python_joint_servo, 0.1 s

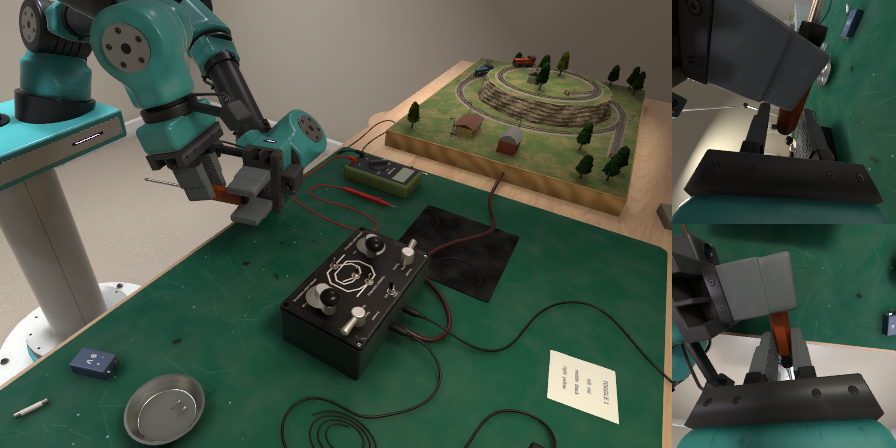R joints -15 50 73 -27 47 -164, 800 -118 138, 29 7 -96, 23 -97 0, 19. L joints -9 73 59 -90 -60 137, 863 -112 130, 23 -97 0, 0 0 -100, 34. Camera 1196 -489 465, -37 71 -60, 87 49 4
right.servo_j([-0.261, 0.877, 1.276, -0.465, 0.823, -2.869])
right.gripper.move(0.019)
left.servo_j([-0.150, 1.278, 1.033, -1.573, -1.050, 2.384])
left.gripper.move(0.034)

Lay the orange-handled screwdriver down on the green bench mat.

right.gripper.move(0.000)
left.gripper.move(0.036)
